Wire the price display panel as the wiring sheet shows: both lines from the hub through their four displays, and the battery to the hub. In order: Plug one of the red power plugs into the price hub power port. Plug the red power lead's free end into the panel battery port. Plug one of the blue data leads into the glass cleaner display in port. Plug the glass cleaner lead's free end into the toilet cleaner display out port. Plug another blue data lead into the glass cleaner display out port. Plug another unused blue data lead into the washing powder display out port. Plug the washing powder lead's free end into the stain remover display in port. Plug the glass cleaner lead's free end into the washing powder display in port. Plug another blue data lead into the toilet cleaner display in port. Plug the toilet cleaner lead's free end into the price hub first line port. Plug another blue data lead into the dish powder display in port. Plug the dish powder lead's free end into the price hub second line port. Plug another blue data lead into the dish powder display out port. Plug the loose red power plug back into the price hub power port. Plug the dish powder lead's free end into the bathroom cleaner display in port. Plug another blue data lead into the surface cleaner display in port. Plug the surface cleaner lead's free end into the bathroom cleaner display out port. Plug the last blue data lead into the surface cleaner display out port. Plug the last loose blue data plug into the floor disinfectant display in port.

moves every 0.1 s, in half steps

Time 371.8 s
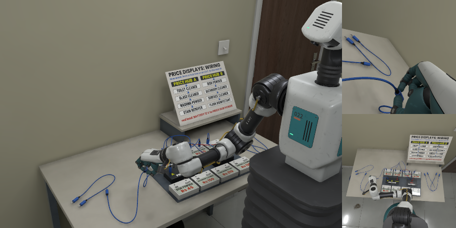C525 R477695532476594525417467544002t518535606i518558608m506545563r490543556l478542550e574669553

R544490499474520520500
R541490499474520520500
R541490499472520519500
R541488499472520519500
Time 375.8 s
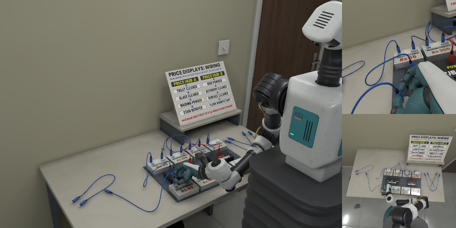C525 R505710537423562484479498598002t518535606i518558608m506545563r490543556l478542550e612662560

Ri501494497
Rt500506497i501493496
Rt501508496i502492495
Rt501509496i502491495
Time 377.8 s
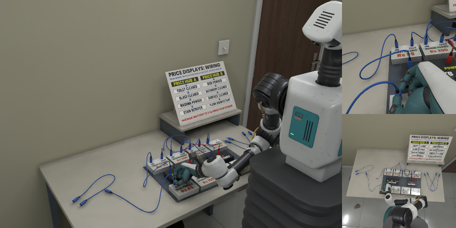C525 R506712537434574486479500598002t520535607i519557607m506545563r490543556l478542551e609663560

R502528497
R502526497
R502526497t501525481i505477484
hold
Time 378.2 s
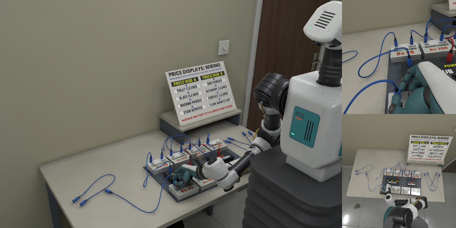C525 R507714537434573486479500598001t522535606i519558606m506545563r490543556l478542551e610664559

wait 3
R498520499
R498512499
R498504499
R497500498
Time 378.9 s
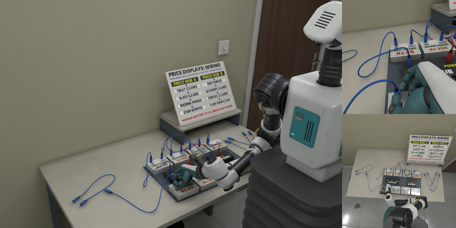C525 R507714537434574486479500598001t522535606i519558607m506545563r490543556l478542551e609664559

R497498498
R497498498
Rt499520487i504481488
Rt499507496i501493496
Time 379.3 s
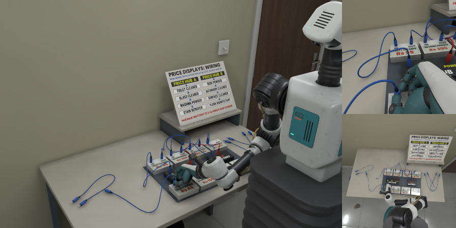C525 R507714537435574486479500598001t522535607i518558607m506545563r490543556l478542551e609663559

Rt500499500i500501500
Rt501496500i500503500
Rt501494501i500505500
Rt498494501i499506500m500499505r500498504l501498503
Rt496497500i499504500m500498507r500499504l500499503
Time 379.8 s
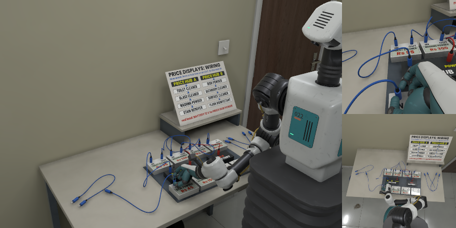C525 R506714537435574486479500598009t522530607i518562607m506545564r490542557l478542552e609664559

Rt496500499m500498507r500498507l500499504
R502496497m500500506l500499503
R507488498m500500504r500499505l501498504
R514478501r500500502l501498503
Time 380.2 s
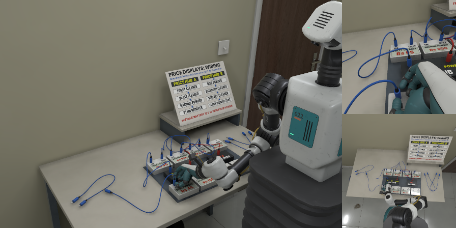C525 R507713537435574486479500598009t518530606i518565607m506544572r490540564l478540557e610663559

R523466503m500500502r500500502l501499503
R528462504
R519472502
hold
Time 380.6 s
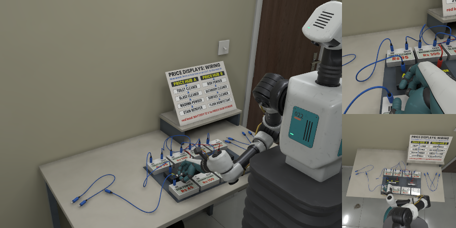C525 R512707538435574486479500598009t518530606i518565607m506543574r490540566l479538559e613659563

hold
hold
hold
R491478488499496502500
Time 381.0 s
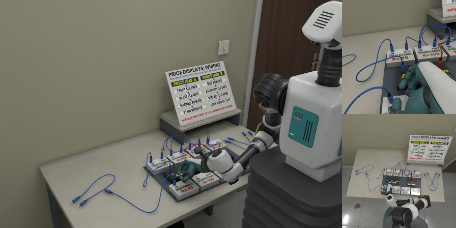C525 R511707538435574486479500598009t518530606i518565607m506543574r490540566l479538559e613659563

R483456476499492502500
R465442460497482500500
R451442446498472499500
R447450441502466494500
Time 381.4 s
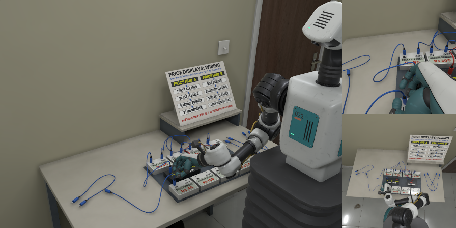C525 R505697531437574476467502594009t518530606i518565607m506543574r490540566l479538559e607659566

R451462443505464491500
R458472447506464489500
R464480452507464491500
R469486458510466490500
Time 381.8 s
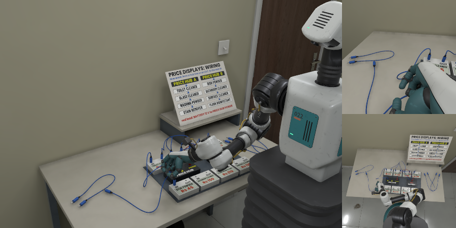C525 R497691520450579465444501583009t518530606i518565607m506543574r490540566l479538559e595659568

R473490461510466490500
R474494465511466489500
R478498467511466489500
R478500470513466490500
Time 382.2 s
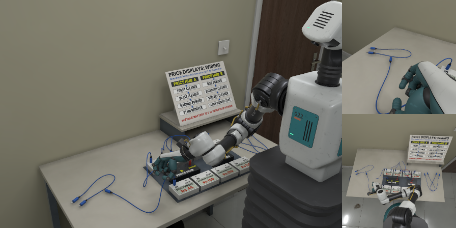C525 R492691513465585461425500567009t518530606i518565607m506543574r490540566l479538559e585658571

R478502473513466490500
R480500474515466491500
R482502478516466490500
R482504481515466491500
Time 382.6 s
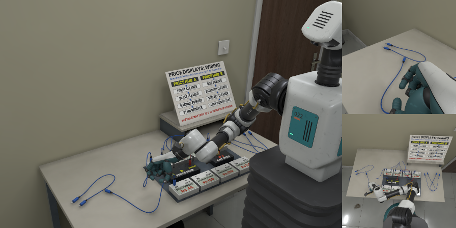C525 R488692508481591463411500547009t518530606i518565607m506543574r490540566l479538559e576656572

R482504484515466491500
R483506486515466491500
R483506489515466491500
R481504492515466494500
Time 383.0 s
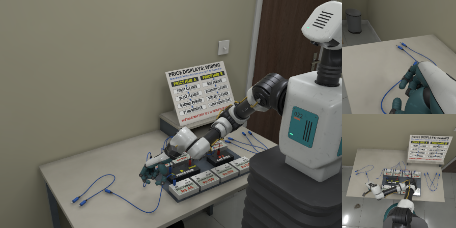C525 R485694506496595470403503523009t518530606i518565607m506543574r490540566l479538559e568652573

R479504494514466496500
R480504497514466496500
R480504500512466494500
R478502503514466496500
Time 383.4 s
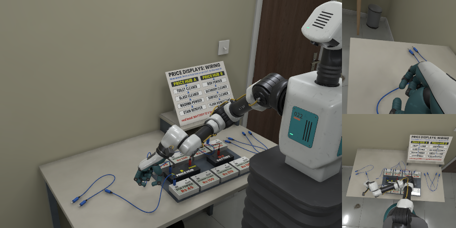C525 R482695506504598479400505502009t518530606i518565607m506543574r490540566l479538559e561649574

R473502505512466497500
R473502509512466497500
R471500511511464499500
R469498514512464501500
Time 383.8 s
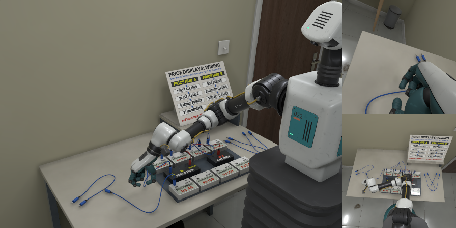C525 R477696509511599490403509478009t518530606i518565607m506543574r490540566l479538559e555645573

R465498516510464503500
R462498519509464505500
R460496522509464507500
R456494524510464510500
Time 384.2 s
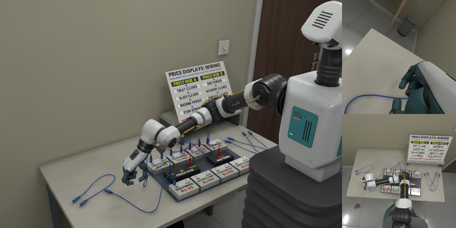C525 R468696514509600501413509451009t518530606i518565607m506543574r490540566l479538559e550643573

R453494527509464512500
R449496529507466513500
R447498532508468516500
R447500532508468519500
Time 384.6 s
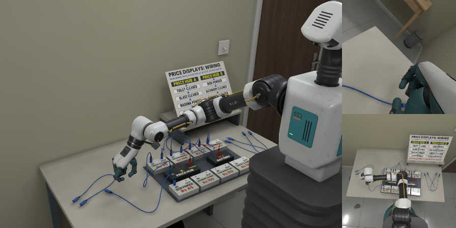C525 R457696520499600507427504431009t518530606i518565607m506543574r490540566l479538559e545642570

R447502535508470522500
R444510535510472523500
R443520537511474524500
R448534533514476524500
